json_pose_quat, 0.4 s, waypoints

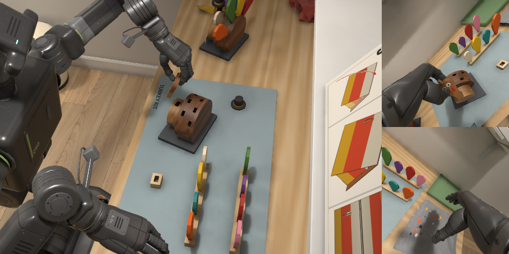R 464 -301 292, 0 0 -100, 100 0 0, 96, tips 15 -12 123, 21 106 124, 4 106 125, -13 107 122, -28 104 102. L 430 226 227, 0 -1 -100, -96 27 0, 8, tips 16 -40 121, 18 -65 125, 5 -61 126, -10 -40 66, -21 -39 60. Base. Camera 634 -600 1073, -12 61 -78, 98 19 0
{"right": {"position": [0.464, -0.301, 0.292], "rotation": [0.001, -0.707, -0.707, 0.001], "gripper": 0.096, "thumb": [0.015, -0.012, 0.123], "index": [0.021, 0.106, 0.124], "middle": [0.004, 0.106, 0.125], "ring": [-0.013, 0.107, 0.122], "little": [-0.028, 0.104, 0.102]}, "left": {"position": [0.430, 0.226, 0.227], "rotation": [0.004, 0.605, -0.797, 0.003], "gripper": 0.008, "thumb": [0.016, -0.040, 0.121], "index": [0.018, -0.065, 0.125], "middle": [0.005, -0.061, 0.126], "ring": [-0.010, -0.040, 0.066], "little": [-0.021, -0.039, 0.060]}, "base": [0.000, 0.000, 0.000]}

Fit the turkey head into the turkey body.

{"right": {"position": [0.464, -0.301, 0.291]}, "left": {"position": [0.431, 0.234, 0.205], "rotation": [0.002, 0.602, -0.799, 0.002], "gripper": 0.000, "thumb": [0.016, -0.043, 0.121], "index": [0.020, -0.059, 0.126], "middle": [0.004, -0.056, 0.125], "ring": [-0.010, -0.041, 0.065]}}
